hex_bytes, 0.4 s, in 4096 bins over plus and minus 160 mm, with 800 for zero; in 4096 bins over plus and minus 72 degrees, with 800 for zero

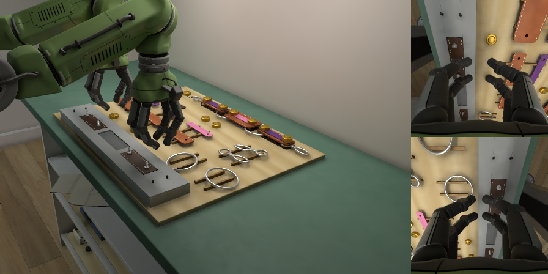R -95 362 743, 0 100 0, -79 0 -61, 11, tips 18 -14 146, 18 13 145, -18 12 145, -18 -11 145. L -235 362 957, -1 100 0, 80 1 60, 27, tips 18 22 146, 18 -22 146, -18 -22 147, -18 21 147. Base. Camera 442, 1 43 90, 100 -2 0

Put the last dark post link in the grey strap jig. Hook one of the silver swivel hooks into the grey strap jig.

8904CE7FF8047F67C3E1E8007E980D80082A81E80082D81F8007B981C8EDC498077FF7FE7DFC7B800800800800800800800800800800800800800800800
